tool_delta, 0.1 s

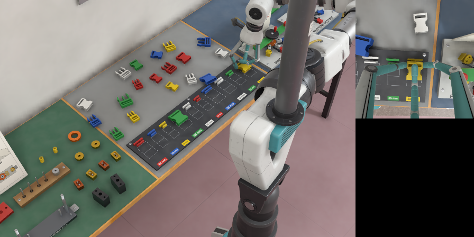R 232 1337 1418, -9 99 9, 95 6 32, 34, tips 0 -28 199, 23 14 200, 14 -8 183. Camera 1362, -1 76 65, 100 1 0

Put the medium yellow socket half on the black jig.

R500501506500500500485t500508498i492489497m500500500
